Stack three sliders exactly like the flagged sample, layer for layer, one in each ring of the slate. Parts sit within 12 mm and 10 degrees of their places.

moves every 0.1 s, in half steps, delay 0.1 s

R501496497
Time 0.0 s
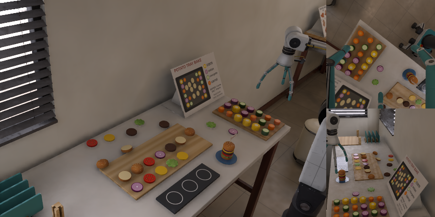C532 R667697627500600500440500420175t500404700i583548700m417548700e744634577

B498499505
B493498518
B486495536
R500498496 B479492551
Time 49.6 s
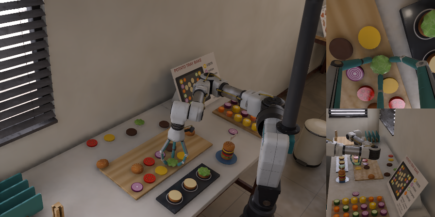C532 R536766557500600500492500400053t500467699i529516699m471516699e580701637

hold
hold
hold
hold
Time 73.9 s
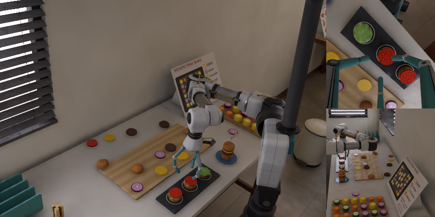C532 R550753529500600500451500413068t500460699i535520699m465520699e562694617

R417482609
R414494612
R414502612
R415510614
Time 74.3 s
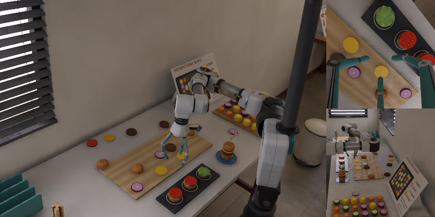C532 R536750546500600500451500413068t500460699i535520699m465520699e571690628

R413514615
R413516615
R415518614
R414518612e527508522
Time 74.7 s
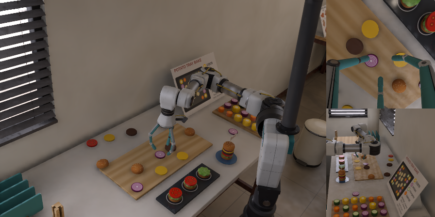C532 R523753564501600499451500413068t500460699i535520699m464520699e578692635

R415520614e519506515
R414520612e514506511
R416522611e507508505
R414522612
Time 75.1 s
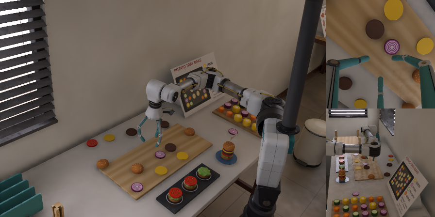C532 R509756582501600499451500413068t500460699i535520699m464520699e581694638

R416522611
R416520611
R419522609
R423522603
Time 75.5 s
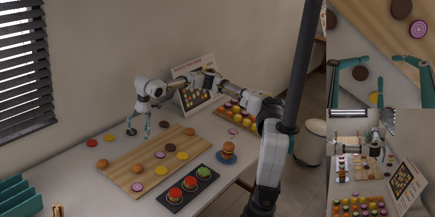C532 R495760600501600499451500413068t500460699i535520699m464520699e580695637

R434522586
R449520567
R469514541
hold
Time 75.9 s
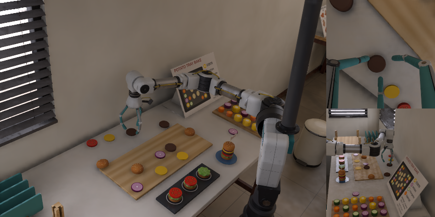C532 R485764614501600499451500413068t500460699i535520699m464520699e576696633

hold
hold
hold
R501518497
R501536497e499514498
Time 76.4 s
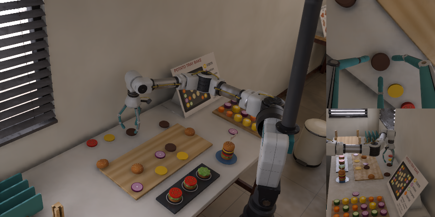C532 R484764616500600500451500413068t500460699i535520699m464520699e575697632

R501544497e498516496
R499536498t500502500i498499500m502499500
Rt500508500i493496500m507496500
Rt500511500i490494500m510494500
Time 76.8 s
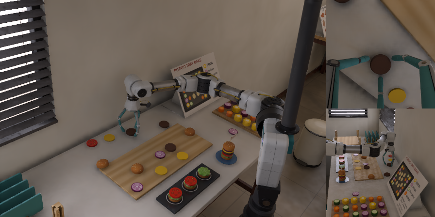C532 R483770616500600500451500413068t500460699i535520699m465520699e575698632

Rt500503500i495497500m505498500
R504498498t500502499i495497499m504498499
R504492498
R504482498m503498499
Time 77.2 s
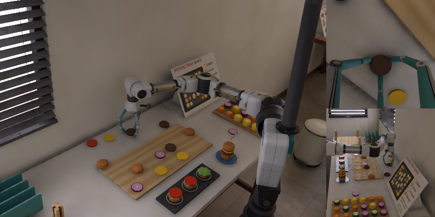C532 R483771616500600500451500413055t500466699i530517699m471517699e575699632

R502464499t500502500i496498499
R501452497
R501458497
hold
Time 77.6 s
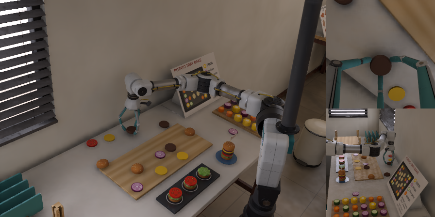C532 R484767616500600500451500413055t500466699i530517699m470516699e575697632

hold
R501494497
hold
hold
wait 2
